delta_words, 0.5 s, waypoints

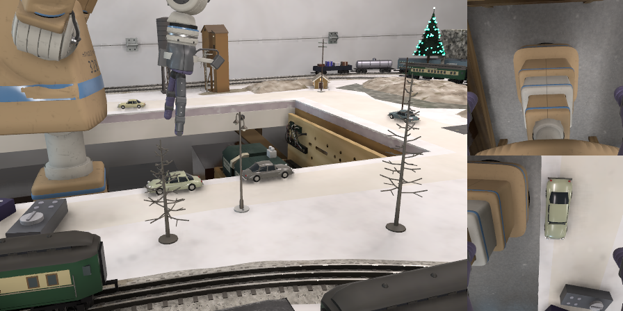R -124 176 789, -17 98 -5, 28 0 -96, 126, tips 0 -75 146, 0 74 146. L -141 46 1175, 0 100 0, 28 0 -96, 126, tips 0 75 146, 0 -74 147. Camera 315, -1 30 95, 100 2 0

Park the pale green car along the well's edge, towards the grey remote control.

done
